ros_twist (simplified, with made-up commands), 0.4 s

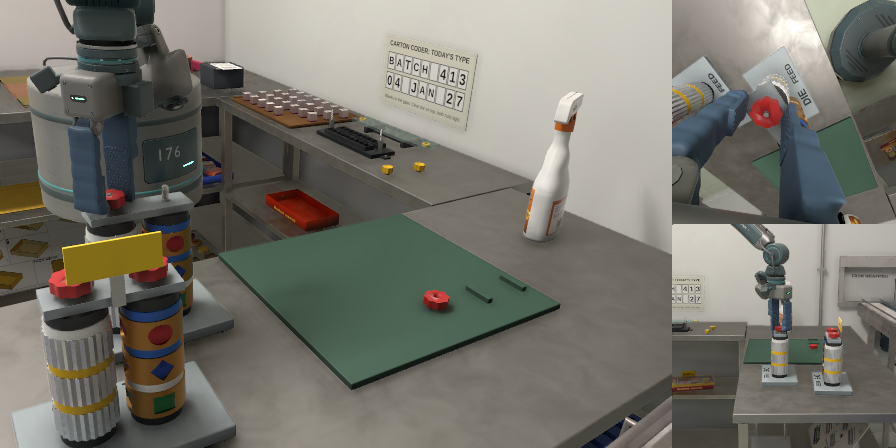R 496 -397 193, 0 0 -100, -34 94 0, 45. Camera 1083 -844 477, -48 78 -41, 83 55 7

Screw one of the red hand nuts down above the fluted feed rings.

twist: {linear: {x: -0.027, y: -0.033, z: 0.001}, angular: {x: 0.00, y: -0.01, z: 2.17}}
gripper: {position: 0.045}
